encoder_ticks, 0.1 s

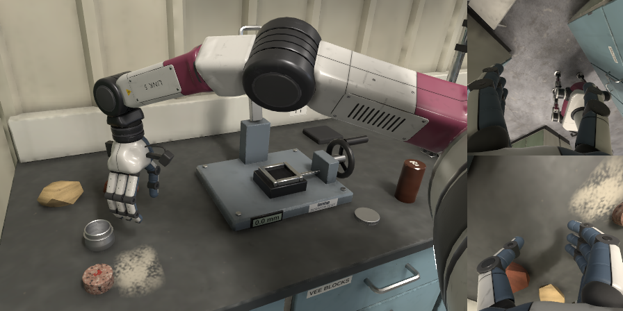R joints 127 -17 -27 49 -147 74 82, 720 -182 60, -9 1 -100, 0 100 1, 72, tips 0 -45 145, 23 44 147, 0 44 146, -23 43 148. L joints 149 57 37 105 109 71 -55, 547 368 85, -1 0 -100, 0 -100 0, 126, tips 0 76 145, 23 -74 147, 0 -74 147, -23 -74 147. Torso joints 132. Camera 323 326 503, 31 -83 -47, -93 -37 3
3490,1859,1746,2606,375,2887,2976,72,0,-45,145,23,44,147,0,44,146,-23,43,148,3741,2691,2469,3246,3286,2857,1421,126,0,76,145,23,-74,147,0,-74,147,-23,-74,147,132

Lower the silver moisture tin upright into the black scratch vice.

3482,1859,1809,2519,300,2911,3064,72,0,-46,145,23,44,147,0,44,146,-23,43,147,3737,2690,2469,3245,3286,2855,1421,126,0,76,145,23,-74,147,0,-74,147,-23,-74,147,132
